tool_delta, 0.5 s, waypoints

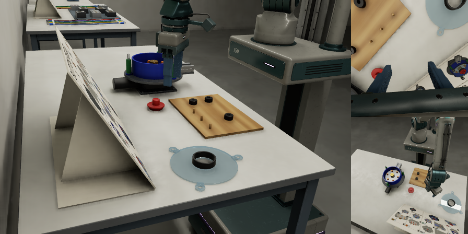R 5 274 837, -1 100 1, -31 0 -95, 68. Base. Camera 431, 2 42 91, 100 -4 0

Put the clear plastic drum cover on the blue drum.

R625628571500499539500 B500500500
